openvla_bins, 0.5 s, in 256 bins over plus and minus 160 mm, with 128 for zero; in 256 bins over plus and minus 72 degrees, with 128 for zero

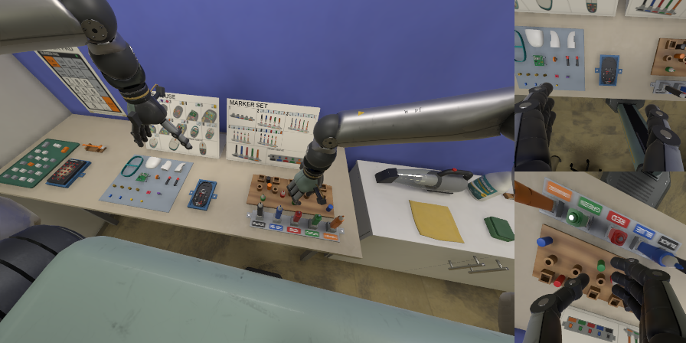R 170 88 642, 1 59 81, -95 25 -17, 31, tips 0 -25 145, 23 23 147, 0 24 147, -23 24 147. L -287 -94 535, 0 58 81, 98 17 -12, 126, tips 0 76 145, 23 -74 147, 0 -74 147, -23 -74 147. Base. Camera 708, 0 -58 -81

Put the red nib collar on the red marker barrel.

100 114 159 128 92 78 63 128 128 128 128 128 128 128 128 128 128 128 128 128 128 128 128 128 128 255 128 128 128 128 128 128 128 128 128 128 128 128 128 128 128
